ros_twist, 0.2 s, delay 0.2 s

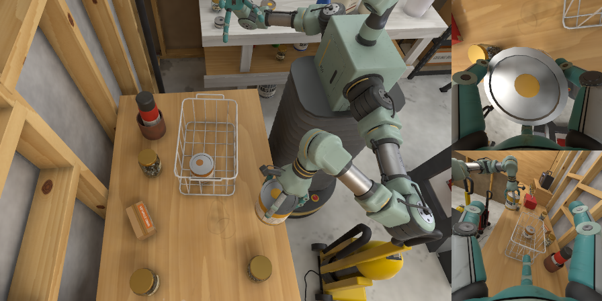R 450 -86 377, 2 99 -13, 99 -3 -12, 142, tips 0 -82 147, 71 41 147, -71 41 147. L 383 470 184, 29 19 -94, 34 -94 -8, 102, tips 0 59 146, 49 -29 147, -53 -30 147. Camera 585 720 951, -8 -49 -87, -99 10 3

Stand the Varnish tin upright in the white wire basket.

right_twist: {linear: {x: 0.002, y: 0.002, z: -0.001}, angular: {x: 0.00, y: 0.00, z: 0.00}}
right_gripper: {position: 0.142}
right_thumb: {thumb_x: 0.000, thumb_y: 0.000, thumb_z: 0.000}
right_index: {index_x: 0.000, index_y: 0.000, index_z: 0.000}
right_middle: {middle_x: 0.000, middle_y: 0.000, middle_z: 0.000}
left_twist: {linear: {x: 0.093, y: -0.172, z: 0.121}, angular: {x: -0.01, y: 0.01, z: -0.19}}
left_gripper: {position: 0.087}
left_thumb: {thumb_x: 0.000, thumb_y: 0.000, thumb_z: 0.000}
left_index: {index_x: 0.000, index_y: 0.000, index_z: 0.000}
left_middle: {middle_x: 0.000, middle_y: 0.000, middle_z: 0.000}
